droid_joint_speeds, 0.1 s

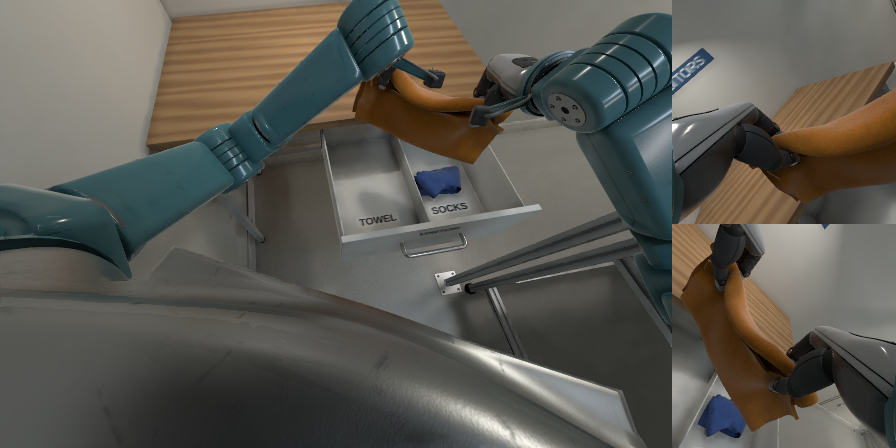R joints 66 32 -50 120 28 -91 46, 560 -124 990, 27 -2 -96, 94 21 26, 4, tips 14 32 126, 22 50 125, 5 52 126. L joints 62 9 -46 104 0 -97 49, 609 61 990, 34 2 -94, -94 -7 -34, 3, tips 17 -35 126, 20 -53 126, 5 -52 125. Torso joints 254. Base. Camera 146 18 1284, 39 12 -91, 30 -96 0

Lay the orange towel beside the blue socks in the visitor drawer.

[-0.06, -0.49, -0.18, 0.21, -0.13, -0.72, 0.52, 1.00, -0.003, 0.030, -0.010, -0.005, -0.012, -0.011, 0.000, -0.011, -0.011, -0.19, 0.42, 0.02, 0.36, 0.25, 0.14, -0.37, 1.00, 0.000, 0.000, 0.000, 0.000, 0.000, 0.000, 0.000, 0.000, 0.000, 0.000, 0.000, 0.000, 0.00]
